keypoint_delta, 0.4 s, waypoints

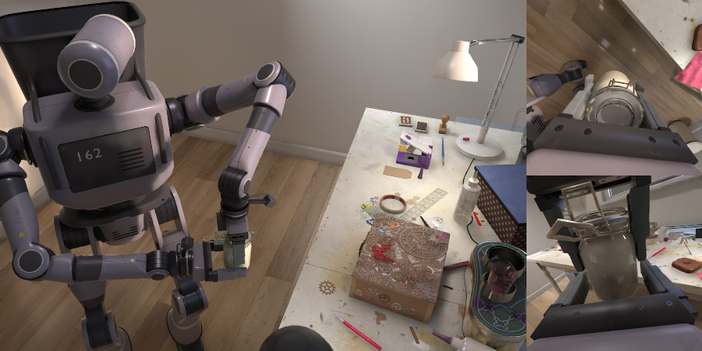R -62 879 838, 99 5 16, 16 1 -99, 88. L -66 843 838, 0 100 0, 15 -1 -99, 72. Camera 995, 0 59 81, 100 0 0

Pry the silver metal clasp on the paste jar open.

R500500500506500466495499533 L499499501499499508503499489
